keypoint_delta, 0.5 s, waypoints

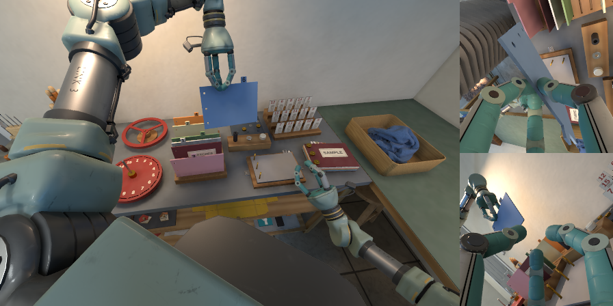R 259 487 368, -43 -42 80, -16 91 39, 27, tips 0 -22 147, 18 10 147, -19 11 147. L -28 274 518, 8 93 -36, -27 37 89, 0, tips 0 9 146, 5 -5 146, -5 -5 145. Base. Head 28 48. Camera 623, 0 75 66, 100 0 0

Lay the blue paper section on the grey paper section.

R444490516515436432497423461t500500500i500500500m500500500 L567542441512486452538428414t500472481i470520470m529520471 B500500500 E500500
